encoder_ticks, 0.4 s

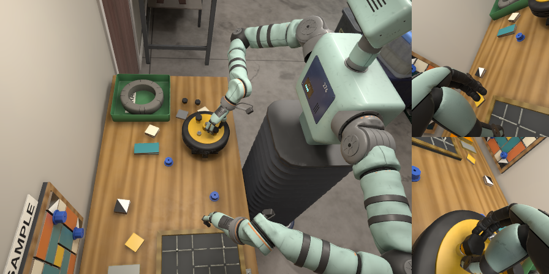R joints 48 43 -70 124 51 -85 83, 361 -51 1004, 0 -1 -100, 85 53 -1, 31, tips 13 17 104, 20 61 105, 6 61 105. L joints 10 90 -18 113 107 -53 3, 399 375 1103, 0 0 -100, -83 56 1, 47, tips 13 -9 105, 20 -69 106, 6 -69 105. Torso joints 407. Base. Camera 522 587 1898, -11 -55 -83, -99 6 9
2590,2539,1250,3464,2632,1083,2998,31,13,17,104,20,61,105,6,61,105,2157,3067,1847,3338,3260,1444,2086,47,13,-9,105,20,-69,106,6,-69,105,407,0,0,2048

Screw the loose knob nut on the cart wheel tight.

2752,2619,1136,3321,3050,1514,2079,31,13,17,104,20,61,105,6,60,105,2157,3066,1847,3337,3260,1443,2085,47,13,-10,105,20,-68,106,5,-68,105,407,0,0,2048
